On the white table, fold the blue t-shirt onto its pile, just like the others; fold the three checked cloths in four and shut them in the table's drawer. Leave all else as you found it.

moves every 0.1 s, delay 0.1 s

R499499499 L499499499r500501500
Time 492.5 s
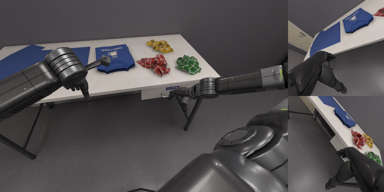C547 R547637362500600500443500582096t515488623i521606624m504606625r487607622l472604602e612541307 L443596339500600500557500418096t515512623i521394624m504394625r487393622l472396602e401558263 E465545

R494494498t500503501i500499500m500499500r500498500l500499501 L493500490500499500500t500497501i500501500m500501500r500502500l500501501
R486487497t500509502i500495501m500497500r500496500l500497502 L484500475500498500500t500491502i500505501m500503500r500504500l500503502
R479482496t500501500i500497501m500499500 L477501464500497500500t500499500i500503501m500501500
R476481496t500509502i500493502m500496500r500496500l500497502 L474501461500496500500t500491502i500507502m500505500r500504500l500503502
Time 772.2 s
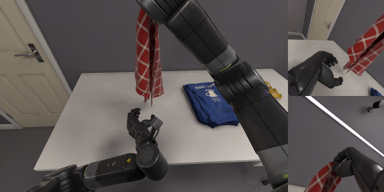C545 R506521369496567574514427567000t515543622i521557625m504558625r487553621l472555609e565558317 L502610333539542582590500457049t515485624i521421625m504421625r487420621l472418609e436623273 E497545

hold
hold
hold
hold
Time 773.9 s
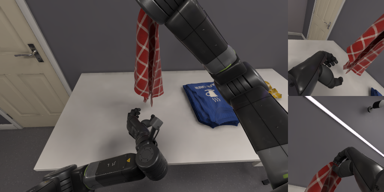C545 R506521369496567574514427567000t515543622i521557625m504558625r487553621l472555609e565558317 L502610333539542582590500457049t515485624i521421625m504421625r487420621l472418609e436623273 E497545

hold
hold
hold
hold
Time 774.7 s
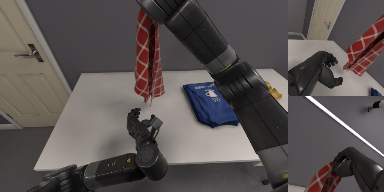C545 R506521369496567574514427567000t515543622i521557625m504558625r487553621l472555609e565558317 L502610333539542582590500457049t515485624i521421625m504421625r487420621l472418609e436623273 E497545

hold
hold
hold
hold
hold
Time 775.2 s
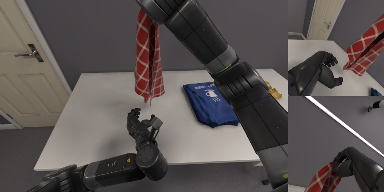C545 R506521369496567574514427567000t515543622i521557625m504558625r487553621l472555609e565558317 L502610333539542582590500457049t515485624i521421625m504421625r487420621l472418609e436623273 E497545

hold
hold
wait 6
L504502505503498499500r500501500l500501500e507504494
L509506510505496498500t500499500r500502500e515508488
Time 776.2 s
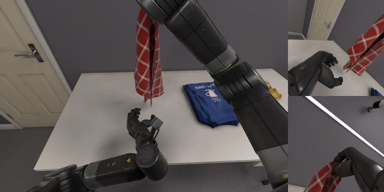C545 R506521369496567574514427567000t515543622i521557625m504558625r487553621l472555609e565558317 L502610333539542582590500457049t515485624i521421625m504421625r487420621l472418609e436623273 E497545

L511508512506495498500t500495500i500502500m500501500e520510484
L511507512506495498500t500498500m500502500r500502500l500502500e521509486
L509507513505495498500t500497500m500501500e517504493
L507506514504496498500t500493500i499504500m500502500r500502500l500503500
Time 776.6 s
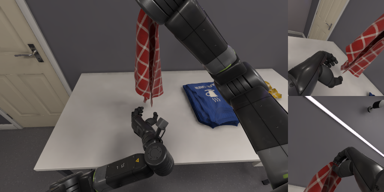C545 R506521369496567574514427567000t515543622i521557625m504558625r487553621l472555609e565558317 L506613338535535587593500463045t515482624i521423625m504422625r487422621l472420609e443627268 E497545

L505503516t500500501i500501500m501500500
L504501517501499499500t500496500i500503500m500502500r500503500l501502500
L503499517t500501500i500501500r500502500
L503499517t500498500m500501500r500503500l500502500
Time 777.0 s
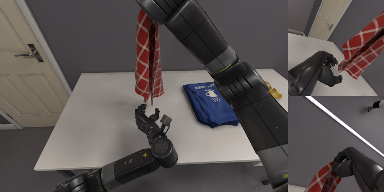C545 R506521370496567574514427567000t515543622i521557625m504558625r487553621l472555609e565558317 L508615345532531589594500466040t515480624i521425625m504423625r487424622l472423609e448626269 E497545

L502500517t500493499i500504500m500502500l500502500e501492515
L502500516t500501500i500500501m500500501e500491515
L500499511t500496500i500503500m500502500
Lt500504501i500500499m500502500
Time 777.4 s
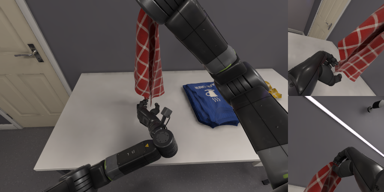C545 R506521369496567574514427567000t515543622i521557625m504558625r487553621l472555609e564558317 L509615352532531590594500467033t515475624i521428626m504425625r487427621l472425609e449623274 E497545

hold
Li500499500
L500499498t500501500
Lt500495500i500501501m500503500r500503500l500503500
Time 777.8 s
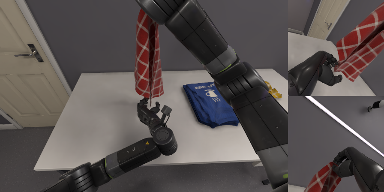C545 R506521369496567574514427567000t515543622i521557625m504558625r487553621l472555609e564558317 L509615353532531590594500466036t515479625i521428625m504427625r487427621l473425609e449623275 E497545

Lt500494500i500504500m500505500r500505500l500505500
Lt500494500i500505500m500505500r500505500l500505500
Lt500494500i500506500m500505500r500505500l500505500
Lt500495500i500505500m500505500r500505500l500505500
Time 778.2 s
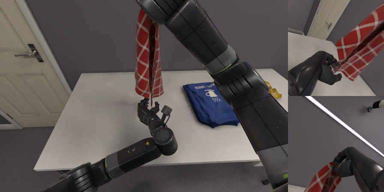C545 R506521369496567574514427567000t515543622i521557625m504558625r487553621l472555609e564558317 L509615353532531590594500466027t515473625i521431625m504432625r487432621l472429609e449623274 E497545

Lt500495500i500505500m500505500r500505500l500505500
Lt500495500i500506500m500505500r500505500l500505500
Lt500495500i500505500m500505500r500505500l500505500
Lt500495500i500506500m500505500r500505500l500505500
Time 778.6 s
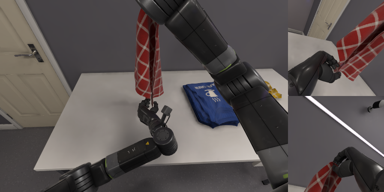C545 R506521369496567574514427567000t515543622i521557625m504558625r487553621l472555609e564558317 L510615353532531590594500466014t515467625i521438626m504438625r487438622l472436609e449623274 E497545

Lt499495500i500506500m500505500r500505500l500505500
Lt499494500i500506500m500505500r500505500l500505500
Lt500494500i500506500m500505500r500505500l500506500
Lt500493499i500506499m500505499r500505500l500506500
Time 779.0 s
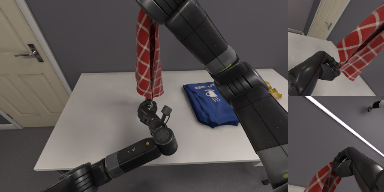C545 R506521369496567574514427567000t515543622i521557625m504558625r487553621l472555609e564558317 L510615353532531590594500466001t515461625i521445626m504444626r487444622l472442609e449623274 E497545

Lt500493499i500508498m500506500r500505500l501506500
Rm500497499 Lt500494499i500505499m500506500r500505500l501505500
Lt500496499m500504500r500504500
Lt501487496i499510497m500504498
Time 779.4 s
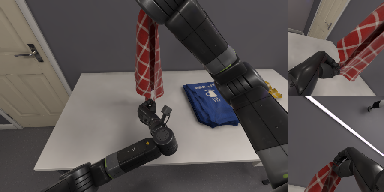C545 R506521369496567574514427567000t515543622i521557625m504558625r487553621l472555609e564558317 L510615353532531590594500466000t514460626i522447626m504449627r487451622l472450610e449623274 E497545

Lt502479493i498512495m501506496
Lt503474491i498514494m501507496
Ri499493498
hold
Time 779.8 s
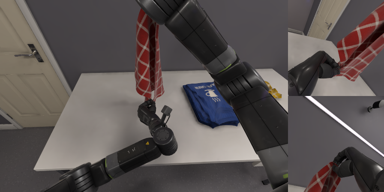C545 R506521369496567574514427567000t515543622i521557625m504558625r487553621l472555609e564558317 L510615353532531590594500466000t514459626i522448626m504450626r487453622l473451609e449623274 E497545

Rt501507497r500499500
Rm500496499
hold
Ri500494498
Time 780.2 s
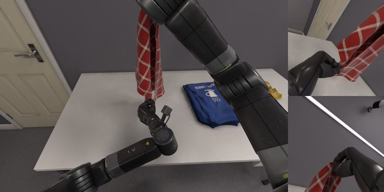C545 R506521369496567574514427567000t515542622i520557625m504557625r487553621l472555609e564558317 L510615353532531590594500466000t515458626i524448626m504449626r487453622l473451609e449623274 E497545

hold
Rt502508497 L499499499
hold
hold
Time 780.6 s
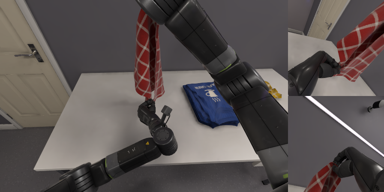C545 R506521369496567574514427567000t515542622i521556625m504557625r487552621l472555609e564558317 L509615353532531590594500466000t515458626i524448626m504449626r487453622l473451609e449623274 E497545

L499498499
hold
hold
R500499499 L492497498500502503500
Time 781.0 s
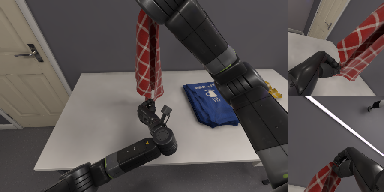C545 R506521369496567574514427567000t515542622i521556625m504557625r487552621l472555609e564558317 L509615353532531590594500466000t515458626i524448626m504449626r487453622l473451609e449623274 E497545

R503500499500501501500 L483494497499504506500
R504501499499502502500 L475492496499505508500
R504502498499503502500 L474492495498505509500e468497502
R504502498 L474492495498505509500e467495503
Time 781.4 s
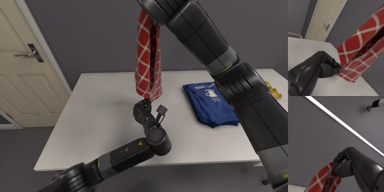C545 R507522370496567574516427567000t515542622i521556625m504557625r487552621l472555609e565559317 L504614353534534588592506462000t515458626i524448626m504449626r487453622l473451609e442623274 E497545

R504502499500502502500 L474492496498505509500
R505501499500502502500 L475492496499505509500
R505501499499502502500 L475491496499506509500
R505503499499502502500 L476490497498506509500
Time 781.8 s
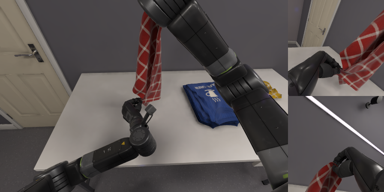C545 R509523370496568574520428567000t515542622i521556625m504557625r487552621l472555609e566560317 L494611351535541584588516455000t515458626i524448626m504449626r487453622l473451609e429621275 E497545

R505505499499502502500 L476489498498506509500e469488502
R506508500499502501500 L477488501498506510500e469485504
R506509501498502501500 L478486503498506511500e470483505
R506511501498502502500 L479485505498507511500
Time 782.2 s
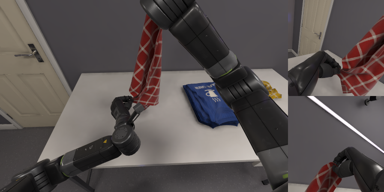C545 R511525370497569573524430567000t515542622i521556625m504557625r487552621l472555609e567561317 L484608351536548580581526447000t515458626i524448626m504449626r487453622l473451609e417616275 E497545

R506512501498502502500 L478484505498507511500
R506512501498502502500 L478485505498507511500
R506512501498502502500 L479485505498507511500
R506512501498502502500 L480484505498507511500
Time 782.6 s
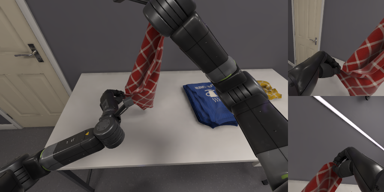C545 R513531371497571571527433569000t515542622i521556625m504557625r487552621l472555609e568565316 L475602353536556575571536439000t515458626i524448626m504449626r487453622l473451609e405609276 E497545

R507512501498502502500 L479484506497507511500e473475502
R507511501498502502500 L480484506498507511500e474473501
R507512501498502502500 L479485506498507512500
R506512501498502502500 L480484505498507512500
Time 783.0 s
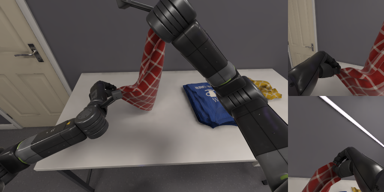C545 R516536372497573569531435570000t515542622i521556625m504557625r487552621l472555609e570569315 L466596355533564569558544431000t515458626i524448626m504449626r487453622l473451609e394599277 E497545

R506513500498502501500 L481484505497507511500
R505513500498502501500 L483484505497507511500
R505513500498502501500e504505498 L485483506498507511500
R505514500498502501500 L486483506498507511500
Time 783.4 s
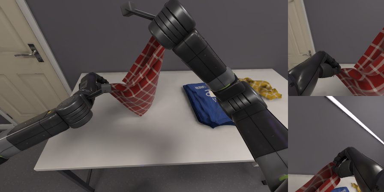C545 R518542372497574567534438571000t515542622i521556625m504557625r487552621l472555609e571572314 L458591358529572564543550425000t515458626i524448626m504449626r487453622l473451609e386589275 E497545

R505514499498502501500 L488483507498507511500
R504514499498501502500 L488482507498507512500
R504513499498501501500 L488482507498507512500
R504514499498501501500 L488482506498507512500
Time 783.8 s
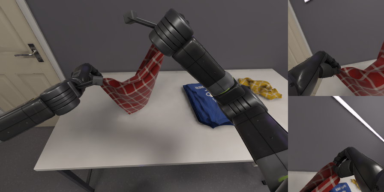C545 R519548372497576565537441572000t515542622i521556625m504557625r487552621l472555609e573575313 L453585361523578559527553420000t515458626i524448626m504449626r487453622l473451609e381581275 E497545

R504514499498502501500 L489483506498507511500
R504514499498502501500 L489483506498507511500
R504514499497502501500 L488483507497507511500e493479499
R504514499 L489483506497507512500
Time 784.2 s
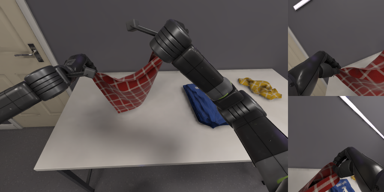C545 R521554372498578562539443572000t515542622i521556625m504557625r487552621l472555609e573579312 L447579363516583554510553416000t514457626i524448626m504449626r487453622l473451609e378573274 E497545

R504515500498501501500 L489482506498507512500
R505514500498501501500 L489483506498507512500
R504514499498502502500 L489483506498507511500
R504513499498502502500e504505497 L489483506498507511500
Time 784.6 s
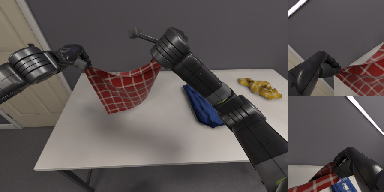C545 R522560373498580560541446574000t515542622i521556625m504557625r487552621l472555609e574583310 L442572366507586550493550414000t514457625i524448626m504449626r487453622l473451609e377565274 E497545

R504513499498501501500 L489483506498507511500
R504509499498501501500 L492488504498505508500
L497493502
hold
